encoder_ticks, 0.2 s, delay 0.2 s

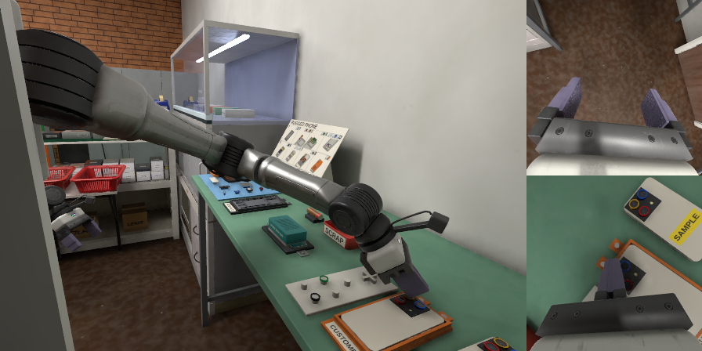R joints 66 18 109 101 136 46 -33, 178 -778 894, -12 -66 -74, -98 18 0, 0. L joints 6 16 -13 94 54 -83 112, 436 156 728, 5 -62 -78, -99 -14 4, 94. Torso joints 361. Base. Camera -291 -581 1208, 95 17 -27, 19 -98 3
2804,2254,3290,3192,3597,2572,1668,0,2114,2234,1897,3115,2657,1104,3324,94,361,0,0,2048

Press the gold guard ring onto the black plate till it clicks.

2776,2235,3315,3188,3626,2559,1670,0,2113,2233,1897,3112,2657,1106,3322,94,360,0,0,2048
